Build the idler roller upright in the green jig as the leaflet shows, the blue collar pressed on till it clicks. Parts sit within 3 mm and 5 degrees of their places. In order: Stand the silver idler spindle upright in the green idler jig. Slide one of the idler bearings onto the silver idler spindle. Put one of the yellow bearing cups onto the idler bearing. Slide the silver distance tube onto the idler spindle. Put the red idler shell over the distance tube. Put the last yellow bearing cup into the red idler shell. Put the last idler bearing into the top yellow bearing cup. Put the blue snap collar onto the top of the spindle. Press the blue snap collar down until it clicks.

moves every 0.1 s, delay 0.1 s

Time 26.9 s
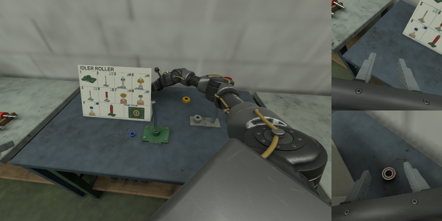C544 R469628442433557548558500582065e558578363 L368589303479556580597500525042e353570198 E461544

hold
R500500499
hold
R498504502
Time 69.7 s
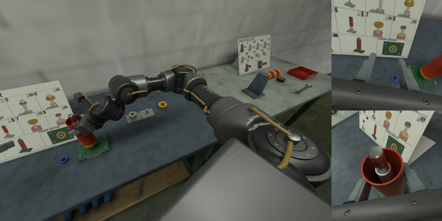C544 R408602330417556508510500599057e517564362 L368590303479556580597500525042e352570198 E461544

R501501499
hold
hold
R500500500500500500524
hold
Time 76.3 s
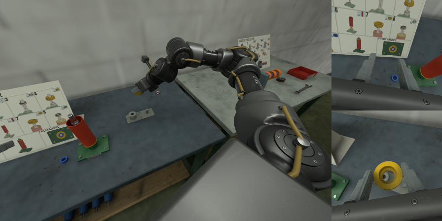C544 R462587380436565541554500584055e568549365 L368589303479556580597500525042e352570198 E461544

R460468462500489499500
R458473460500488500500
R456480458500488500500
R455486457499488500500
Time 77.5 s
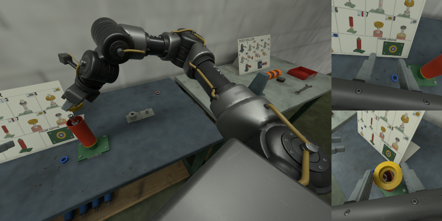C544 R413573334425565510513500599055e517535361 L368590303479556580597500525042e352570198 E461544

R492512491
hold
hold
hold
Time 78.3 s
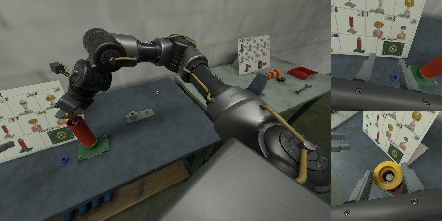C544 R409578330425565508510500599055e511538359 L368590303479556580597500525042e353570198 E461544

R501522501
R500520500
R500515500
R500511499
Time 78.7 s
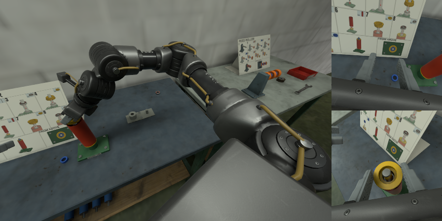C544 R409585330425565508510500599055e512544360 L368590303479556580597500525042e352570198 E461544

R501510499
hold
hold
R500500500
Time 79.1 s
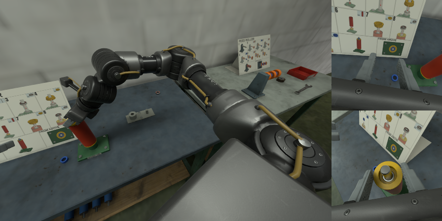C544 R409588330424565508510500599055e512547360 L368590303479556580597500525042e352570198 E461544

hold
hold
R500500500500500500526
hold
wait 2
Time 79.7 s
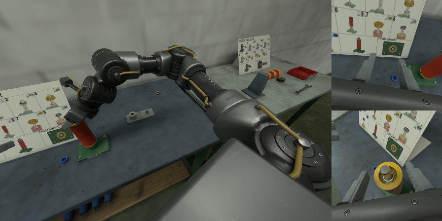C544 R409589330425565508510500599079e512547360 L368590303479556580597500525042e352570198 E461544

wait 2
R505492500
R512479499
R521470503500501500484
R528472512500504500500
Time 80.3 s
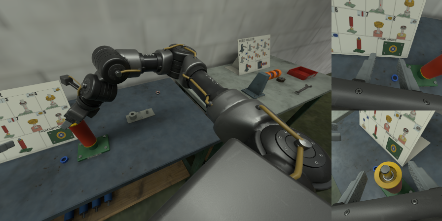C544 R411586330425565508510500599081e513545361 L368590303479556580597500525042e353570198 E461544

R532485525500507500500
R532502539501511501500e536498510
R531516548501513501500
R531522552501514501500
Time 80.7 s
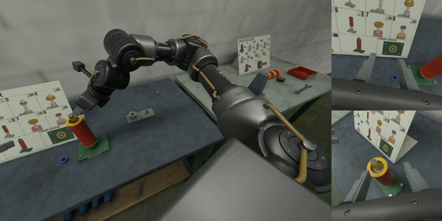C544 R422579338425565514519500598065e523540364 L368589303479556580597500525042e352570198 E461544

R532522552500513501500
R532521551501513501500
R532521551501514501500
R532522551501514501500
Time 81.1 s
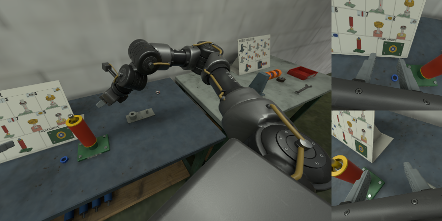C544 R434587358428563528535499593065e539547367 L368589303479556580597500525042e352570198 E461544

R532522551501514501500
R532522551501514501500
R533521551501514501500e533513499
R533521551501514501500
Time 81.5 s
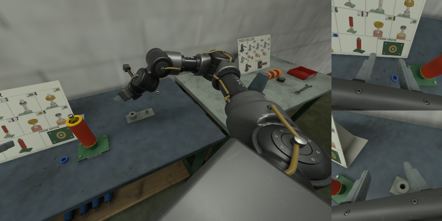C544 R446595377433562541552499585065e552554367 L368589303479556580597500525042e352570198 E461544

R533520551501514501500
R532521550501514501500
R532521550501514501500
R533521550501514501500
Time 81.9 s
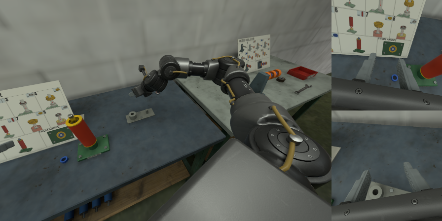C544 R459603396441561553567499575065e562559366 L368589303479556580597500525042e352570198 E461544

R533521550501513501500
R533520550501513501500
R533521550501514501500e508508497
R533521550501514501500e505506498
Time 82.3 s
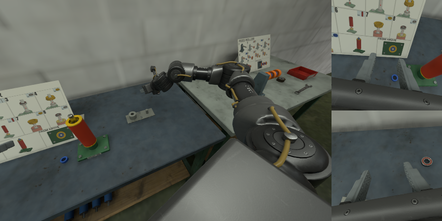C544 R471612416451560563579499562065e569564364 L368589303479556580597500525042e352570198 E461544

R532523549501514501500
R529524546501512501500
R522526538501510501500
R511525527
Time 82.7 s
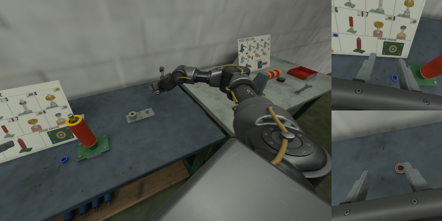C544 R484620434463559572588500547065e570567364 L368589303479556580597500525042e352570198 E461544

R502520514
R498511505500501500500
hold
hold
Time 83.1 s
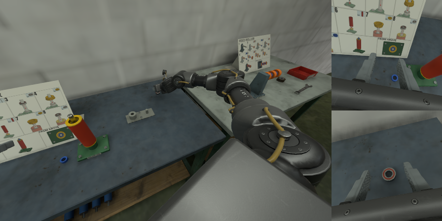C544 R487628442466558574591500542065e567570363 L368589303479556580597500525042e352570198 E461544

hold
R497511506
R495522511
R494528512
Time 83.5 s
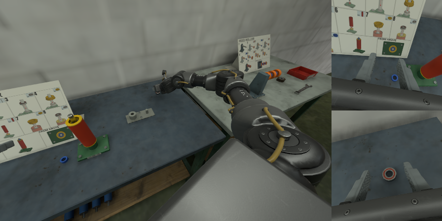C544 R486629442466558574591500542065e566571364 L368589303479556580597500525042e352570198 E461544

R496522508
R498512503
hold
R500500499
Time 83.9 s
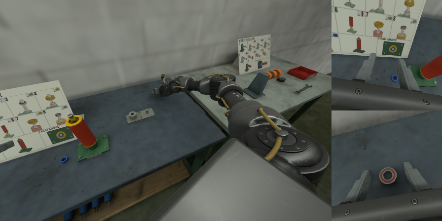C544 R485637446466559574591500542065e561575363 L368589303479556580597500525042e352570198 E461544

R500500500500500500460
R500500500500500500460
R499500500500500500460
hold
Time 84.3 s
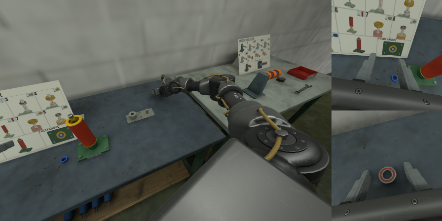C544 R485638446466558574591500542065e561576364 L368589303479556580597500525042e352570198 E461544

R500499500500500500460
R500499500500500500465
R500497500
R500485499
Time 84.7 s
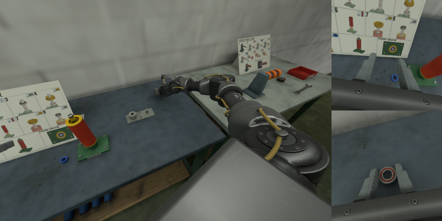C544 R485637446466558574591500542034e560576364 L368589303479556580597500525042e352570198 E461544

R498471497500499500500
R492459488500496501500
R485455477500493500500
R478456467500490500500
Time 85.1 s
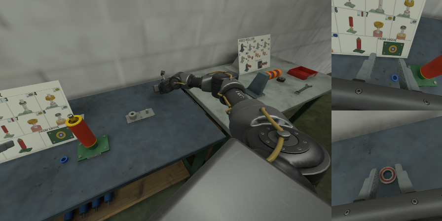C544 R483629444465558573590500543034e563571364 L368589303479556580597500525042e352570198 E461544

R475459462500489500500
R472461459500488500500e505480502
R472462459500488500500
R472462459500488500500
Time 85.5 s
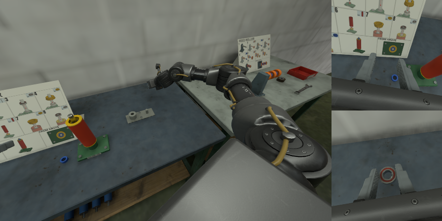C544 R474613431455558568584500555034e567564365 L368589303479556580597500525042e352570198 E461544

R473462459499488500500
R472462458499488500500
R472462458499487500500
R472462458500487499500
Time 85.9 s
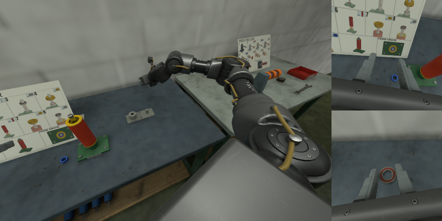C544 R464598415445558560574500567034e565558365 L368589303479556580597500525042e352570198 E461544

R472462458500488500500
R471465456500488500500e481477503
R470468454500488500500
R469472452500487500500
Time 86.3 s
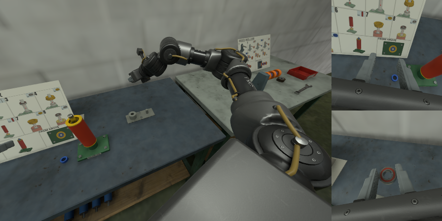C544 R454584399436558551562500578034e560550366 L368589303479556580597500525042e352570198 E461544

R469478451500487499500
R468483449499487500500
R467488448499487500500
R466493447500488500500
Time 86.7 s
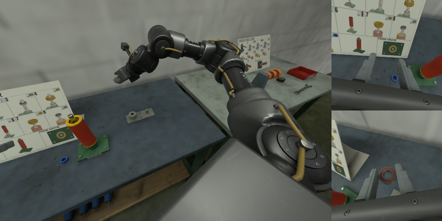C544 R442575381429558540548500587034e550544367 L368589303479556580597500525042e352570198 E461544

R466497446500488500500
R466498446500488500500e464492496
R467499447500488500500
R467499447500487500500
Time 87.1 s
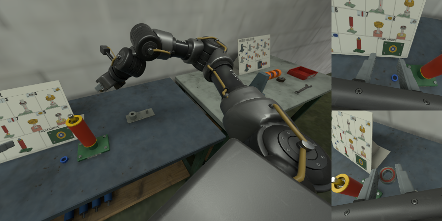C544 R429573361424558528534500594034e537542366 L368589303479556580597500525042e352570198 E461544

R467501446500487500500
R468501447500488500500
R470502451500489500500
R478508463500492500500
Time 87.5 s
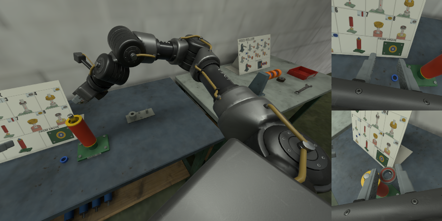C544 R416573341420558515518500598034e522540363 L368589303479556580597500525042e352570198 E461544

R487514478500495500500
R495513491
hold
hold
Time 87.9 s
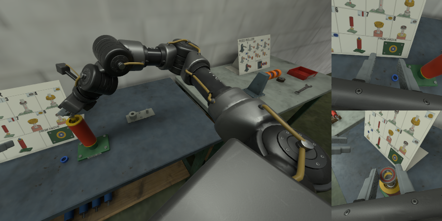C544 R410577330419559509510500599034e514543361 L368589303479556580597500525042e353570198 E461544

hold
R500499499
R500500499
R500502499
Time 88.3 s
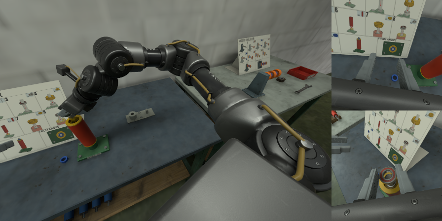C544 R409577330419558509510500599034e514543361 L368589303479556580597500525042e352570198 E461544

R500506499
R500509499
R500513499
R500517500
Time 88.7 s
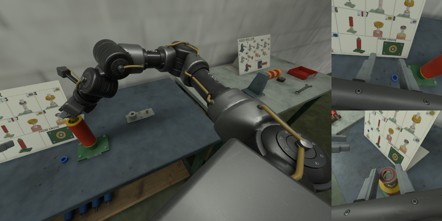C544 R409579330419559509510500599034e514544361 L368589303479556580597500525042e352570198 E461544

R500519500
R501517500
R501511500
hold
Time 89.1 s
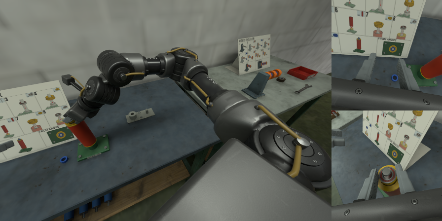C544 R409586330419558509511500599034e514550362 L368589303479556580597500525042e352570198 E461544

R500501499
hold
hold
R500500500500500500525
hold
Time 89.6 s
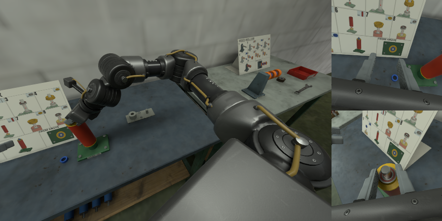C544 R409587330419558509511500599034e514551362 L368589303479556580597500525042e352570198 E461544

hold
hold
L500500500500500500517
R506490500 L504509502499504500500
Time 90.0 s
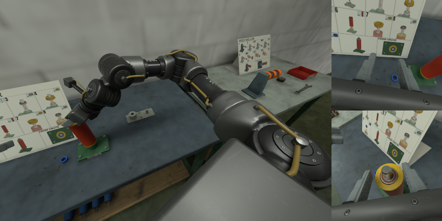C544 R409587330419558509511500599059e514551362 L368589303479556580597500525042e352570198 E461544

R515476499e510477502 L509521504498509500500
R525470505499502500500e518470504 L515534506496515500500
R533477514499506499500 L518541507495518500500
R537494528499511498500 L520545508495520500500
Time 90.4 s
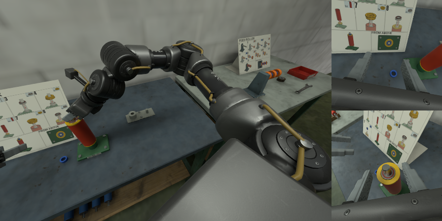C544 R416579331420559510512500599059e518544363 L372598305490559580599501512059e353575197 E461544

R539513539499515498500 L520548509495520500500
R539525546499517497500 L519548510495520500500
R539529547499518497500 L518549510495519500500
R538528546499518497500 L515544509496514500500
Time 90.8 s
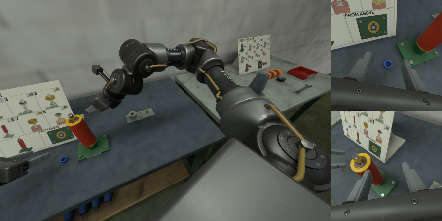C544 R430584345424561524531501595059e530543365 L379616308510564576599501486059e356584197 E461544

R538528544499518497500 L510537509498508500500
R534524539500515498500 L505522507
R527518530500512498500e520505501 L502510503500501500500
R517511519500507499500
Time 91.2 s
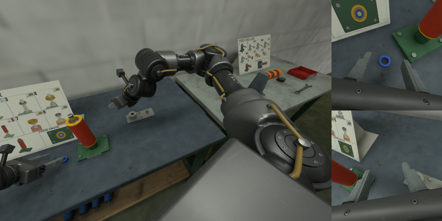C544 R444594361433563539550501586059e541548367 L383628311518566572597500476059e359591201 E461544

R507504508 L500500499
hold
hold
hold
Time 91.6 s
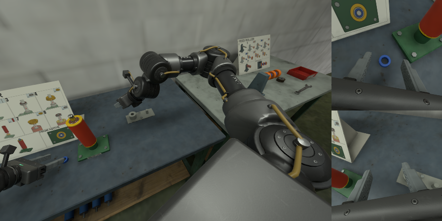C544 R447596364435564541554500584059e545549367 L383629311518566572597500475059e359591201 E461544

L500499500
hold
L501498500
hold
L501499501
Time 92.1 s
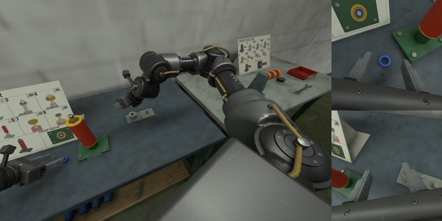C544 R447596364435564541554500584059e544549367 L383629311518566572597500475059e359591201 E461544

hold
hold
hold
L501508504
L502515509
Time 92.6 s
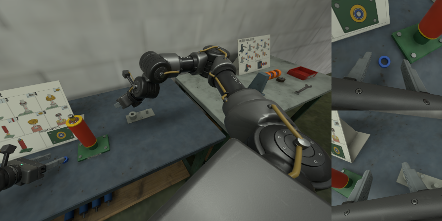C544 R447596364435564541554500584059e544549367 L383629311518566572597500475059e359591201 E461544

L503520510
L502518509
L501516505
L501512504
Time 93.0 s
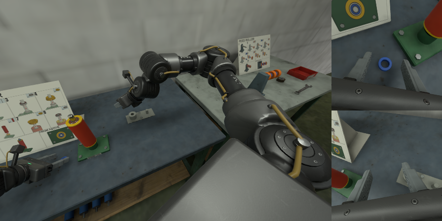C544 R447596364435564541554500584059e544549367 L384635314518567572597500475059e361595203 E461544

L500508501
hold
hold
L500500500500500500460
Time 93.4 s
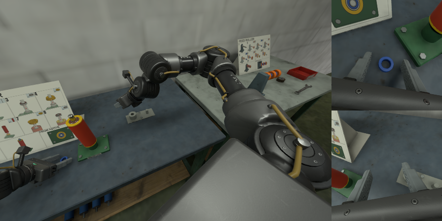C544 R447596364435564541554500584059e544549367 L384639316518566572597500475059e362596204 E461544

L500500500500500500460
L500500500500500500460
L500499500500500500460
L500499500500500500472
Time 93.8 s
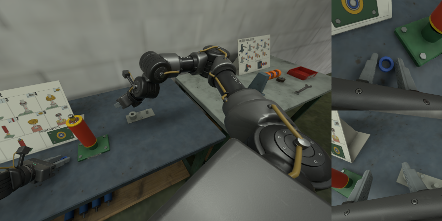C544 R447596364435564541554500584059e544549367 L384639316518566572597500475028e362596204 E461544

hold
L500498500
L500485500
L501470500
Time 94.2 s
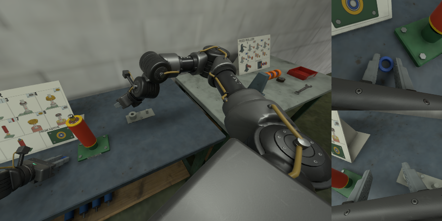C544 R447596364435564541554500584059e544549367 L384638316518567572597500475028e362596204 E461544

L504453502
L507445504
L510440506
L512440507499501500500
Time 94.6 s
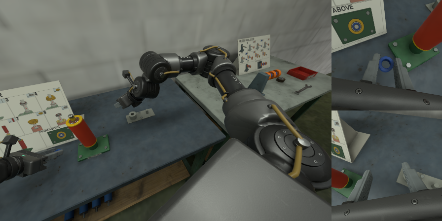C544 R447596364435564542554500584059e544549367 L385621317518566573597500476028e359589207 E461544

L512440507
L513440508500502500500
L514441508
L517442510e498452523
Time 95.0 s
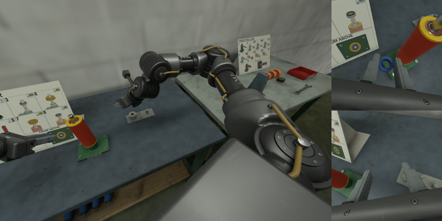C544 R447596364435564541554500584059e544549367 L390598319519566572597500474028e357575215 E461544

L524446514e501446525
L531452518500501500500e505447527
L539465522
L541480524
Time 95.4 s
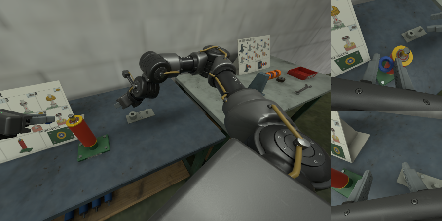C544 R447596364435564542554500584059e544549367 L400578325520566572596500473028e357557225 E461544

L534498520500501500500
L521511513
L509513505
hold
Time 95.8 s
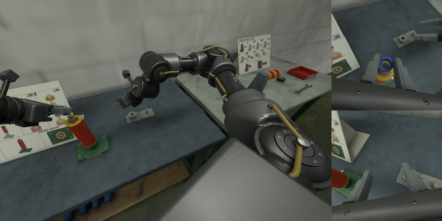C544 R447596364435564541554500584059e544549367 L411578331520567572596500472028e362552236 E461544

hold
hold
hold
hold
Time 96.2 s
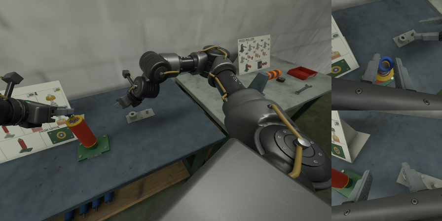C544 R447596364435564541554500584059e544549367 L411578332521566572596500472028e363553237 E461544

hold
L499501500
hold
hold
